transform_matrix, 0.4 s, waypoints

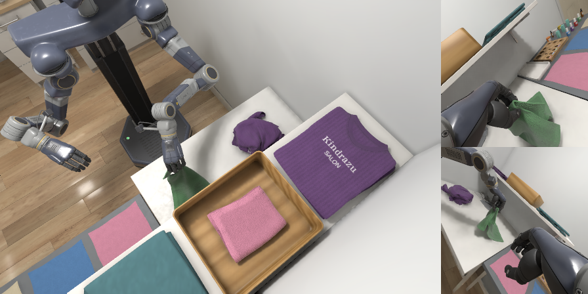R 373 -325 302, 30 17 -94, 81 47 35, 36, tips 15 21 124, 21 72 125, 4 72 125, -13 73 122, -28 74 109. L 578 -54 238, 23 -10 -97, -88 41 -25, 0, tips 17 -42 122, 22 -59 126, 4 -57 125, -13 -52 122, -28 -54 110. Base. Camera 963 -87 1286, -30 21 -93, 58 81 0
right matrix: -0.501 0.811 0.301 0.373 0.865 0.471 0.172 -0.325 -0.003 0.346 -0.938 0.302; gripper: 0.036; thumb: 0.015 0.021 0.124; index: 0.021 0.072 0.125; middle: 0.004 0.072 0.125; ring: -0.013 0.073 0.122; little: -0.028 0.074 0.109
left matrix: -0.420 -0.878 0.231 0.578 -0.907 0.408 -0.101 -0.054 -0.006 -0.252 -0.968 0.238; gripper: 0.000; thumb: 0.017 -0.042 0.122; index: 0.022 -0.059 0.126; middle: 0.004 -0.057 0.125; ring: -0.013 -0.052 0.122; little: -0.028 -0.054 0.110
base: 0.000 0.000 0.000

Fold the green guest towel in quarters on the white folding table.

right matrix: -0.501 0.812 0.300 0.373 0.865 0.471 0.172 -0.325 -0.002 0.346 -0.938 0.312; thumb: 0.015 0.022 0.124; index: 0.021 0.072 0.126
left matrix: -0.420 -0.878 0.231 0.578 -0.908 0.408 -0.100 -0.054 -0.006 -0.252 -0.968 0.249; thumb: 0.017 -0.057 0.116; index: 0.021 -0.046 0.121; middle: 0.005 -0.052 0.123
